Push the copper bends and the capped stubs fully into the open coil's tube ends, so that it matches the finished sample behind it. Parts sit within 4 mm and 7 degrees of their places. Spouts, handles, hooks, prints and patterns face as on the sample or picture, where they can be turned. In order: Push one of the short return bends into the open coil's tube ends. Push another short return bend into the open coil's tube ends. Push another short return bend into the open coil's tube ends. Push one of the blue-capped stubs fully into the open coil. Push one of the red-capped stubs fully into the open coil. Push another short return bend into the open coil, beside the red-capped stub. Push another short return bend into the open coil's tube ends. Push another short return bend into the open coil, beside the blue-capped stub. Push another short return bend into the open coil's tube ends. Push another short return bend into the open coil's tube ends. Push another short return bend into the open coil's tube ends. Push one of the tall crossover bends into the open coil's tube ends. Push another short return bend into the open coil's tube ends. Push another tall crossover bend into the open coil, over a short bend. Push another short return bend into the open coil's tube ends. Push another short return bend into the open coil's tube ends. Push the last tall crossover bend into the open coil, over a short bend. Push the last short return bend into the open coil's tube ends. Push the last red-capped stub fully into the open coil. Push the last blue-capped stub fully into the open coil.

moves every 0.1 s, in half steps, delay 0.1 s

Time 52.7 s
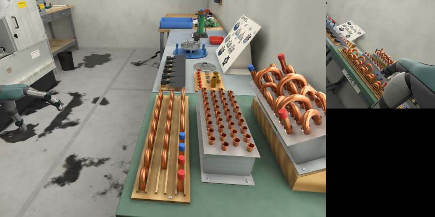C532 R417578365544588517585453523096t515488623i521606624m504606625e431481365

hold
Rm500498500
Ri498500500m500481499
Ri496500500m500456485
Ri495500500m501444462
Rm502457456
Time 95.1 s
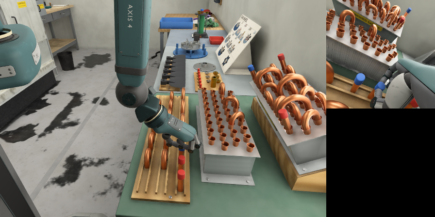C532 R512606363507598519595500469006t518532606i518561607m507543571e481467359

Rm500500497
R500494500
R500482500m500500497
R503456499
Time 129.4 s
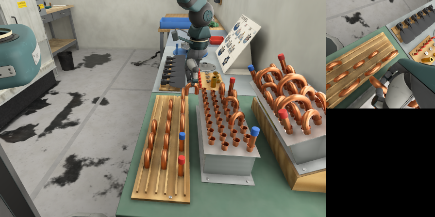C532 R527583414501580440499560580002t518535605i518558607m506544563e470462397

R566500452501580498500
R554500460501566498500
R535504474501544498500
R516510487501522498500
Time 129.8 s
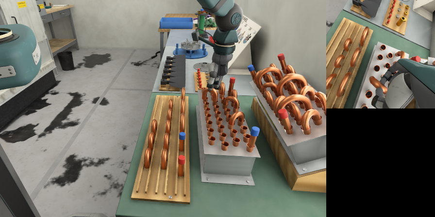C532 R539583405468580449542560568002t518535605i518558607m506544563e478471389

R506508496
hold
R500500500500500500500
hold
hold
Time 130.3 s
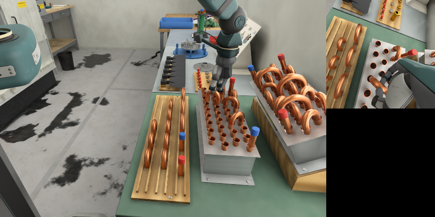C532 R540584404465580451546560565002t518535605i518558607m506544563e479473387

R498500499499502502500
R498502499498504504500
R501508498498504506500
R501512498498506506500
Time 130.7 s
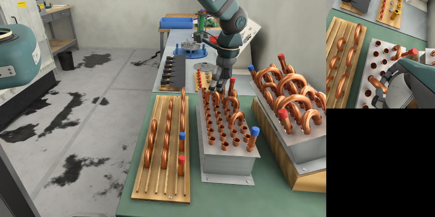C532 R540584404463579451546561564002t518535605i518558607m506544563e480474387

R498514499
R498512499
R500508500
R500504500
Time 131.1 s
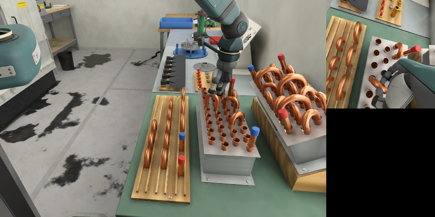C532 R540587404460578451546563563002t518535605i518558607m506544563e481477387

R500504500
hold
hold
R500504500
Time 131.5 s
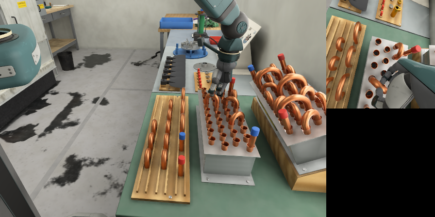C532 R540587404460578451546563563002t518535605i518558607m506544563e481477388

R500508500
R500514500
R500522500
R500528500
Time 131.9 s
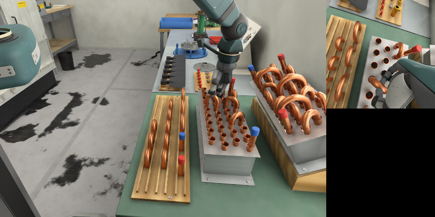C532 R540589404461578451547563563002t518534605i519557607m506544563e481478388

R498530499
R498526499
hold
hold
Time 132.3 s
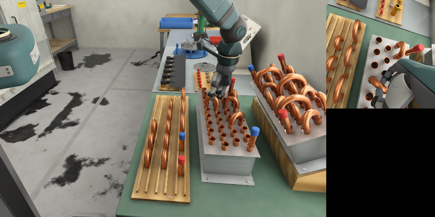C532 R540590404461578452547562563002t518534604i519556606m506544563e481480388

R498520499t502514494i503487493
R498514499t500505498i501495498
R500508500t500499500i500501500
R500504500t500496502i500503500
R500502500t499494501i499504499
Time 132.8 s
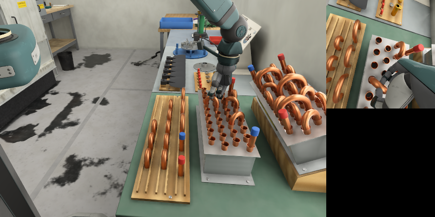C532 R540590404461578451547562563004t518533605i519558607m506544563e481480388

R499500502t499493501i499508500m500499505
R502492505t499494500i499507501m500498507
R508480512t499499500i499504501m500499509
R512468514t500502501
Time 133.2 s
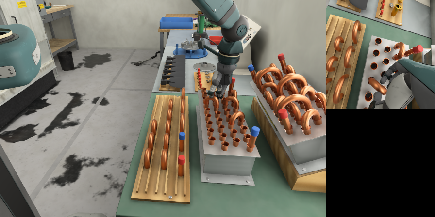C532 R540589405460578451546563563014t517525606i518566607m506543568e481480388

R508462512500496500500t500503500m500501504
R491468507500484500500m500501503
R471480503502470501500t500499500i500501500
R445492501503446499500t500499500
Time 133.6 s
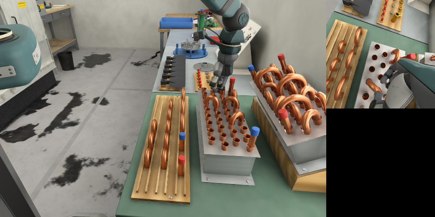C532 R540582407465578448541563566012t517528606i517566607m506543574e480476389

R425498497503426499500
R412500493502414501500
R405500493502408501500
R406504491502406501500
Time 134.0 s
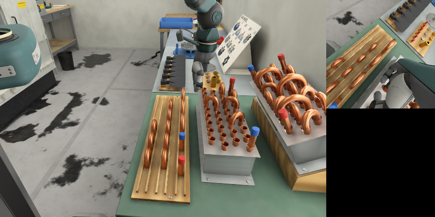C532 R525582406499579439498561579014t517527606i517567607m506544574e473462391

R404514490502406501500
R406536486502408501500
R407556484502406501500
R410574486502408501500
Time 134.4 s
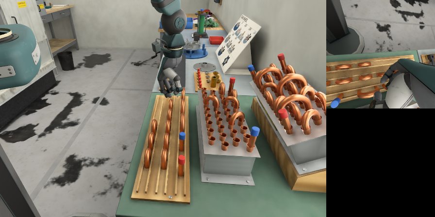C532 R505587404539580454447560560014t517527606i517567607m506544574e465451393

R417582486501414498500
R434570487501430498500
R452552490500448500500
R473530493500470500500
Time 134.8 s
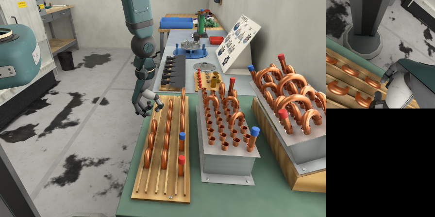C532 R490603402558580484423560521014t517527606i517567607m506544574e466456398

R488512497500488500500
hold
hold
hold
R504504500
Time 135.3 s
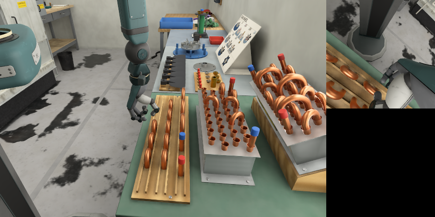C532 R487605402560580490421560513014t517527606i517567607m506544574e467459400

R509510499
R514520497
R519526495t500505500i500495500
R517522496
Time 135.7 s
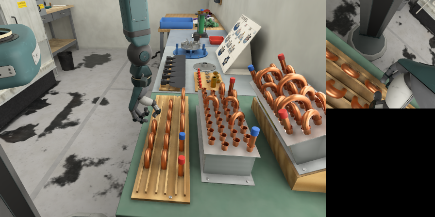C532 R489608401559580490421560513014t517527606i517567607m506544574e469461399

R512514498
R504506500i500495500
Rt500501500i500495500
Rt500502500
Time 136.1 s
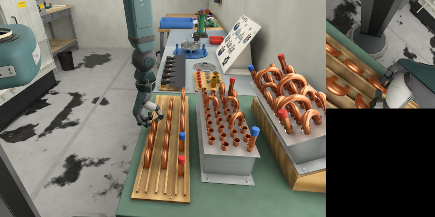C532 R492611401559580490421560513007t517532606i518562608m506544574e471465399

Rt500501500i500499500
Rt501506497i501494497m500500498
Rt502513493i503487492m500500497
Rt503518489i504482488m500500497
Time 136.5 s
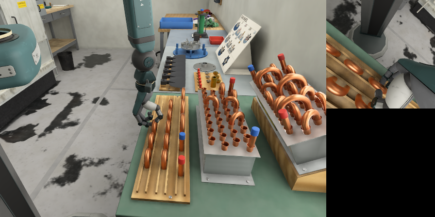C532 R492611401559580490421560513004t517533606i518559608m506544574e471465399

Rt502517490m500500497
Rt502518490i501482489m500500497
Ri503482489m500500497
Rm500500497
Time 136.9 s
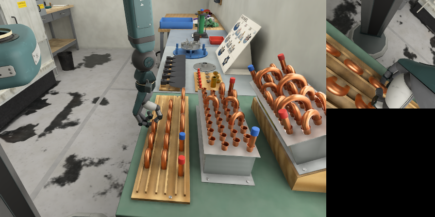C532 R492611401560580490421560514001t518535605i519558607m506544570e471465399

R500494500m500500497
R503482499
R511456494m500500497
R524430489
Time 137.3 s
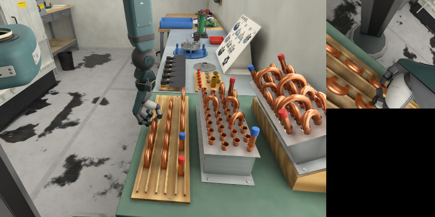C532 R492609401559580490421560513001t518535605i519558607m506544566e470463399

R550408475
R577396463m500501498
R598394454
R606398449
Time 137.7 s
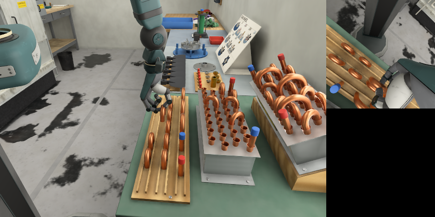C532 R502591396560580490421560513001t518535605i519558607m506544564e465449389

R611416447
R611440447
R611468447
R611490447
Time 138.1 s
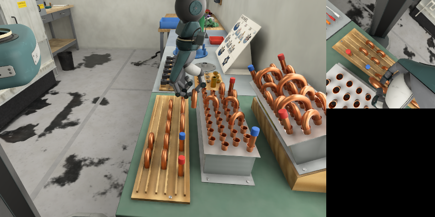C532 R526572385559580490421560513002t518535605i519558607m506545563e464444377

R609510448
R603526452
R583546459
R561558469
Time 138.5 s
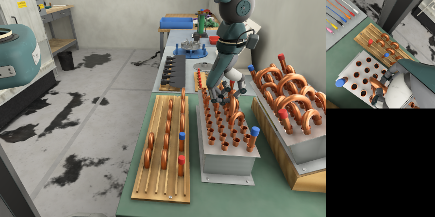C532 R550573373559580490421560513002t518535605i519558607m506545563e475457371

R535550484
R513536495
R503518499
hold
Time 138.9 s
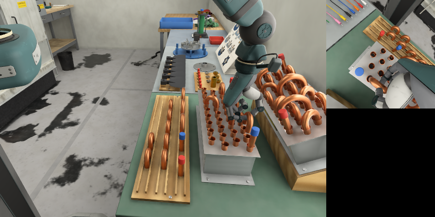C532 R559583369559580490421560513002t518535605i519558607m506545563e482470369

hold
hold
R499502502
R500504500
R500508500
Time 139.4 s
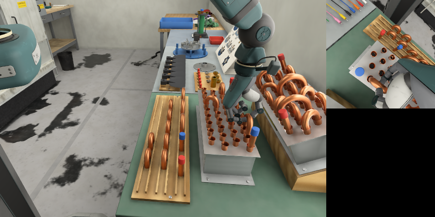C532 R559584369559580490421560513002t518535605i519558607m506545563e482470369

R500512500
R500514500
R500514500
R500510500
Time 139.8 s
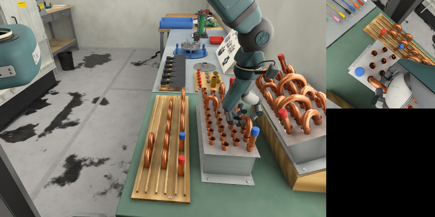C532 R559587369560580490421560513002t518535605i519558607m506545563e482472369

hold
hold
R500508500
R501510498
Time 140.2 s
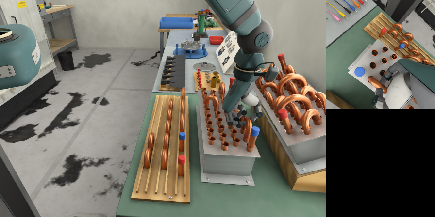C532 R559587369560580490422561513002t517535605i519558607m506545563e483473369

R499518497
R500524500
R498528499
R498530499
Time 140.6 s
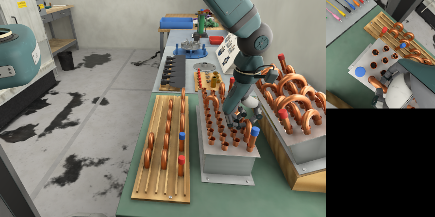C532 R559589369560580490422561513002t517535605i519557607m506545563e483474369

R498526499
R498528499
hold
hold
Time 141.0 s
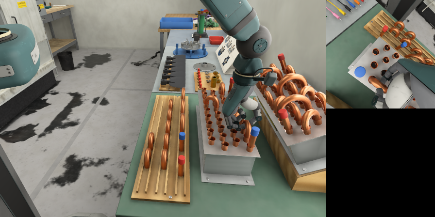C532 R560590369560579490422561513002t518534604i519557606m506545563e483475369

R498520499t502514494i503487493
R500514500t501505498i501495498
R500508500t500499500i500501500
R500504500t500496501i500502500
R500504500t499494501i499504500
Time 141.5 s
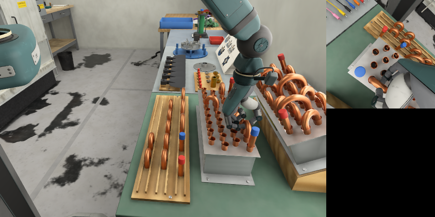C532 R559590369560580490421560513003t518534604i519559606m506545563e483475369

R499500502t499493502i499507500m500499505
R492490503t499494502i499507501m500500506
R486480503t500499501i499504501m500500506
R482478501m500500506
